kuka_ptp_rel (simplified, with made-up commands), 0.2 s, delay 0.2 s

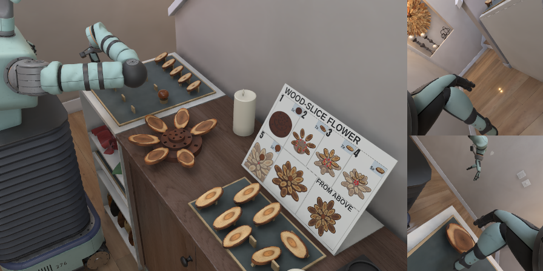R joints 90 47 -66 126 -121 69 168, 383 32 913, 13 -1 -99, -2 100 -1, 77, tips 13 -7 104, 18 81 107, 3 85 105. L joints -52 31 53 134 100 -68 -4, 179 492 808, 0 0 -100, -100 0 0, 81, tips 13 10 103, 18 -89 104, 3 -90 105. Torso joints 164. Base. Camera -77 -1558 1816, 40 67 -62, 85 -52 -1

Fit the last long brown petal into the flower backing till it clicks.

R: PTP_REL {A1 -0.71, A2 -0.39, A3 0.42, A4 -0.09, A5 -0.67, A6 0.38, A7 -0.25}
R: GRIP(77.6)
L: PTP_REL {A1 0.04, A2 -0.01, A3 -0.04, A4 -0.11, A5 0.03, A6 0.00, A7 -0.10}
